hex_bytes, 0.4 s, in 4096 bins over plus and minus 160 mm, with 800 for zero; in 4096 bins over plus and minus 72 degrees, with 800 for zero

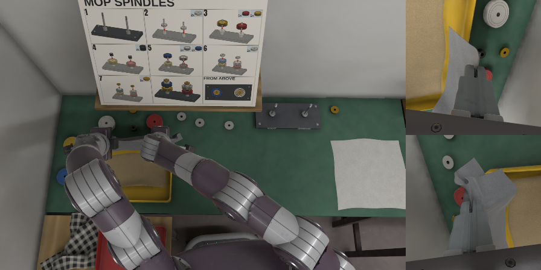R -127 1110 368, 1 91 42, -1 42 -91, 2. L -300 1115 364, 2 92 40, 1 -40 92, 2. Base. Camera 1287, 0 95 32, 100 1 0

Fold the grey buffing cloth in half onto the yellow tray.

6307DA833800800800FD29BB816833800800800FD4800800800
